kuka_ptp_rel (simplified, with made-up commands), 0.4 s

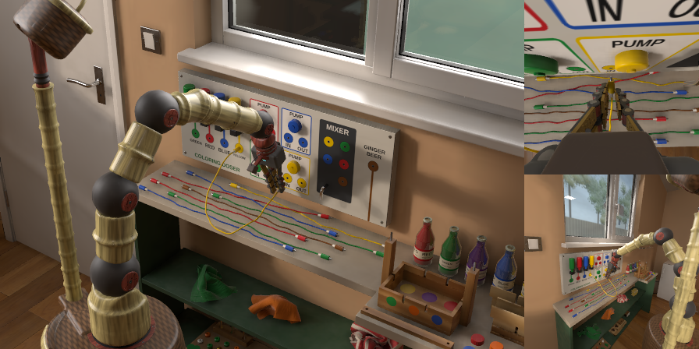R joints -15 7 24 90 4 39 -10, 663 183 106, 34 14 -93, 38 -92 0, 13. Torso joints 12. Base. Camera -512 -1530 1346, 47 73 -50, 84 -54 0

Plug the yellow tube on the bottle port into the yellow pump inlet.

PTP_REL {A1 -0.23, A2 2.21, A3 -0.92, A4 -2.80, A5 -0.27, A6 1.48, A7 0.50}
GRIP(11.1)
